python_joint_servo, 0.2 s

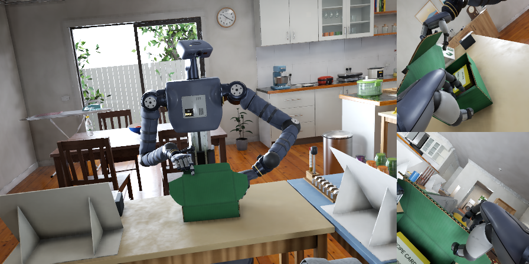R joints -5 14 -31 125 -9 -36 18, 476 -19 179, 60 29 -74, 67 32 67, 33, tips 15 14 124, 15 80 125, 7 44 69, -10 40 62, -22 40 55. L joints 24 53 -48 96 112 -51 -79, 431 168 61, 4 -34 -94, -10 93 -35, 25, tips 15 -19 124, 15 -75 125, 6 -45 69, -10 -41 61, -22 -39 56. Torso joints 753. Base. Camera 1801 112 659, -98 -6 -21, -4 99 -9
right.servo_j([-0.083, 0.250, -0.547, 2.180, -0.152, -0.620, 0.313])
right.gripper.move(0.033)
right.move_thumb(0.015, 0.014, 0.124)
right.move_index(0.015, 0.080, 0.125)
right.move_middle(0.007, 0.044, 0.069)
right.move_ring(-0.010, 0.040, 0.062)
right.move_little(-0.022, 0.040, 0.055)
left.servo_j([0.418, 0.929, -0.838, 1.669, 1.953, -0.893, -1.380])
left.gripper.move(0.025)
left.move_thumb(0.015, -0.019, 0.124)
left.move_index(0.015, -0.075, 0.125)
left.move_middle(0.006, -0.045, 0.069)
left.move_ring(-0.010, -0.041, 0.061)
left.move_little(-0.022, -0.039, 0.056)
torso.move(0.753)
base.move(0.000, 0.000, 0.000)

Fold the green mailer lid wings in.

right.servo_j([-0.078, 0.251, -0.545, 2.145, -0.148, -0.594, 0.316])
right.gripper.move(0.042)
right.move_thumb(0.014, 0.003, 0.123)
right.move_index(0.015, 0.076, 0.125)
right.move_middle(0.006, 0.043, 0.079)
right.move_ring(-0.010, 0.040, 0.064)
right.move_little(-0.021, 0.039, 0.058)
left.servo_j([0.425, 0.934, -0.836, 1.675, 1.955, -0.899, -1.369])
left.gripper.move(0.027)
left.move_thumb(0.015, -0.018, 0.125)
left.move_index(0.015, -0.076, 0.126)
left.move_middle(0.006, -0.043, 0.074)
left.move_ring(-0.010, -0.041, 0.066)
left.move_little(-0.021, -0.039, 0.058)
base.move(0.000, 0.000, 0.001)
